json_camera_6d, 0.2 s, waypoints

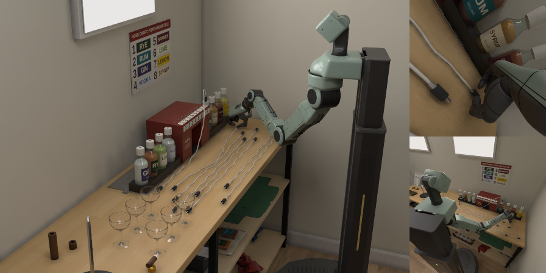R 189 -61 3199, 16 69 70, -93 -13 35, 12, tips 22 34 129, 23 79 130, 8 53 90, -14 48 80. Base. Camera 1125, 0 -93 -37
{"arm": {"position": [0.189, -0.061, 3.199], "rotation": [-0.334, 0.708, -0.622, -0.928, -0.134, 0.347], "gripper": 0.012, "thumb": [0.022, 0.034, 0.129], "index": [0.023, 0.079, 0.130], "middle": [0.008, 0.053, 0.090], "ring": [-0.014, 0.048, 0.080]}, "base": [0.000, 0.000, 0.000]}

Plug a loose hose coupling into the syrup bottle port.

{"arm": {"position": [0.190, -0.049, 3.203], "rotation": [-0.335, 0.708, -0.622, -0.928, -0.135, 0.346], "gripper": 0.012, "thumb": [0.022, 0.034, 0.129], "index": [0.023, 0.079, 0.130], "middle": [0.008, 0.053, 0.090], "ring": [-0.014, 0.049, 0.079]}, "base": [0.000, 0.000, 0.000]}
